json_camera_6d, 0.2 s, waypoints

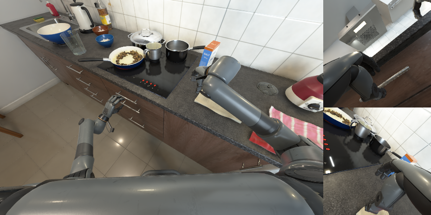R 180 -124 573, -1 46 89, -3 -89 46, 75, tips 17 1 123, 28 92 125, 6 93 124, -17 93 121. L -278 -35 764, 49 -45 75, -19 78 59, 45, tips 17 -16 123, 26 -77 124, 6 -77 125, -15 -78 121. Base. Head -2 55. Camera 1401, 0 -57 -82
{"right": {"position": [0.180, -0.124, 0.573], "rotation": [-1.000, 0.018, -0.019, -0.025, -0.888, 0.458], "gripper": 0.075, "thumb": [0.017, 0.001, 0.123], "index": [0.028, 0.092, 0.125], "middle": [0.006, 0.093, 0.124], "ring": [-0.017, 0.093, 0.121]}, "left": {"position": [-0.278, -0.035, 0.764], "rotation": [0.853, 0.428, -0.298, -0.185, 0.783, 0.594], "gripper": 0.045, "thumb": [0.017, -0.016, 0.123], "index": [0.026, -0.077, 0.124], "middle": [0.006, -0.077, 0.125], "ring": [-0.015, -0.078, 0.121]}, "base": [0.000, 0.000, 0.000], "head": [-0.033, 0.961]}

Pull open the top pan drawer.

{"right": {"position": [0.180, -0.124, 0.574], "rotation": [-1.000, 0.018, -0.019, -0.025, -0.888, 0.459], "gripper": 0.075, "thumb": [0.017, 0.001, 0.123], "index": [0.027, 0.093, 0.125], "middle": [0.006, 0.093, 0.124], "ring": [-0.016, 0.093, 0.121]}, "left": {"position": [-0.277, -0.035, 0.768], "rotation": [0.852, 0.428, -0.301, -0.176, 0.777, 0.605], "gripper": 0.045, "thumb": [0.017, -0.016, 0.123], "index": [0.026, -0.076, 0.124], "middle": [0.006, -0.077, 0.125], "ring": [-0.015, -0.078, 0.121]}, "base": [0.000, 0.000, 0.000], "head": [-0.033, 0.961]}
